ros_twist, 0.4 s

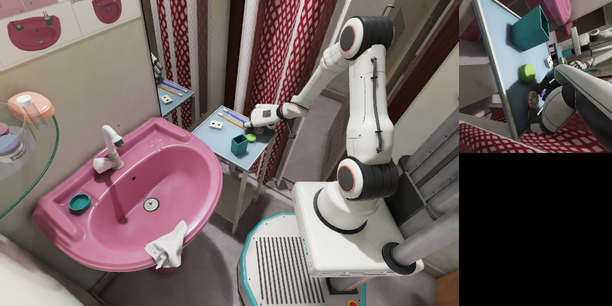R 237 -542 696, -5 -47 -88, 100 -8 -1, 26, tips 23 33 155, 24 99 156, 9 61 105, -14 57 93, -30 56 85. Base. Camera 478 379 1572, -8 -65 -75, -100 4 7

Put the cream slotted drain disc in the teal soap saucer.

twist: {linear: {x: 0.001, y: 0.000, z: -0.002}, angular: {x: 0.00, y: 0.00, z: 0.00}}
gripper: {position: 0.022}
thumb: {thumb_x: 0.000, thumb_y: 0.006, thumb_z: 0.001}
index: {index_x: -0.002, index_y: -0.001, index_z: -0.001}
middle: {middle_x: 0.000, middle_y: 0.000, middle_z: -0.013}
ring: {ring_x: 0.000, ring_y: 0.000, ring_z: -0.009}
little: {little_x: 0.001, little_y: 0.000, little_z: -0.008}
cmd_vel: {linear: {x: 0.000, y: 0.000}, angular: {z: 0.000}}
